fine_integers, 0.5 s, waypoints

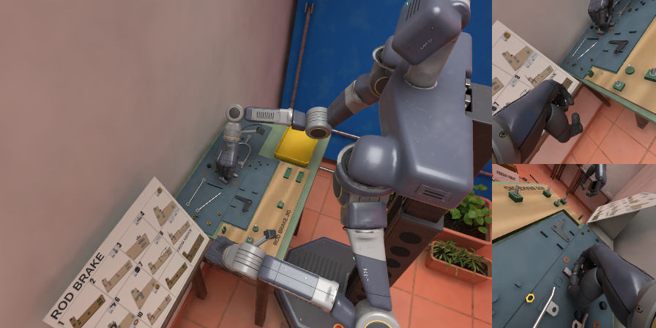R 504 1 7, -2 9 -100, -15 98 9, 0, tips 18 36 106, 19 52 107, 7 44 69, -10 41 61, -21 39 56. L 362 339 65, 0 0 -100, -91 42 0, 8, tips 18 -30 106, 18 -64 108, 6 -43 74, -10 -40 66, -22 -39 60. Base. Camera 138 705 1005, 26 -59 -76, -92 -39 0
50421,136,702,2352,-31209,-1371,0,1780,3640,10578,1923,5235,10746,669,4365,6906,-966,4059,6130,-2065,3938,5590,36161,33927,6535,16852,-26491,21,820,1768,-3019,10615,1777,-6385,10761,613,-4293,7358,-1005,-4034,6576,-2153,-3903,5984,0,0,0

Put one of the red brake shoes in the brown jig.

50226,29,2435,2351,-31207,-1372,0,1868,4213,10347,2012,4744,10509,671,4366,6436,-960,4152,5673,-2099,4043,5255,36181,33847,6545,16852,-26491,16,857,1829,-2980,10618,1841,-6324,10767,584,-4324,7349,-1009,-4043,6505,-2110,-3911,5933,52,-51,-3
